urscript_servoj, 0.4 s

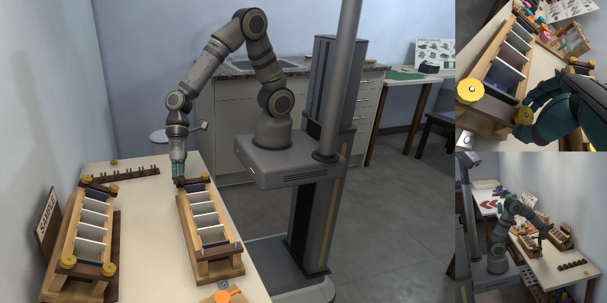R joints 0 17 9 122 56 36 -107, 419 156 89, 0 0 -100, 33 95 0, 27, tips 13 20 104, 20 59 105, 5 59 105. Torso joints 507. Base. Camera 505 902 540, -26 -86 -44, -96 29 1
servoj([0.0000, 0.3016, 0.1639, 2.1212, 0.9736, 0.6338, -1.8738])
rq_move(171)
set_thumb([0.013, 0.020, 0.104])
set_index([0.020, 0.059, 0.105])
set_middle([0.005, 0.059, 0.105])
set_torso([0.507])
set_base([0.000, 0.000, 0.0000])

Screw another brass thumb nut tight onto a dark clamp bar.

rq_move(242)
set_thumb([0.015, 0.043, 0.097])
set_index([0.019, 0.046, 0.102])
set_middle([0.004, 0.045, 0.100])
set_base([0.000, 0.000, -0.0002])
